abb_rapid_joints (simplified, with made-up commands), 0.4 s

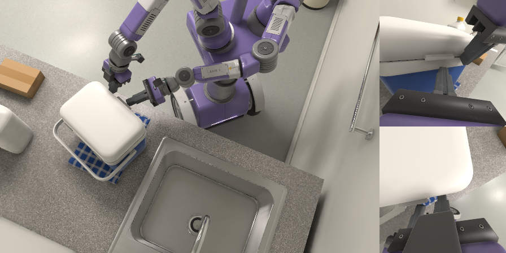R joints 105 -6 32 115 0 29 -7, 161 -603 348, 15 -34 -93, -91 -40 0, 0. L joints -37 98 61 69 -156 15 -103, 217 -559 321, -1 -97 -25, -100 1 0, 0. Torso joints 273. Camera 766 -605 1488, -30 17 -94, 37 93 5
T_ROB_R: MoveAbsJ [105.3,-5.7,32.1,114.6,-0.3,29.4,-7.4], v10, fine, tool0;
T_ROB_R: g_MoveTo 0.0;
T_ROB_L: MoveAbsJ [-37.0,98.3,61.1,68.8,-155.5,14.5,-102.7], v10, fine, tool0;
T_ROB_L: g_MoveTo 0.0;
Set_torso [272.9];

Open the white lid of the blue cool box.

T_ROB_R: MoveAbsJ [105.6,-3.3,33.5,114.3,-3.8,27.9,-4.3], v30, fine, tool0;
T_ROB_L: MoveAbsJ [-39.1,99.6,62.0,63.9,-149.6,12.9,-109.1], v50, fine, tool0;
T_ROB_L: g_MoveTo 0.2;
Set_torso [273.7];
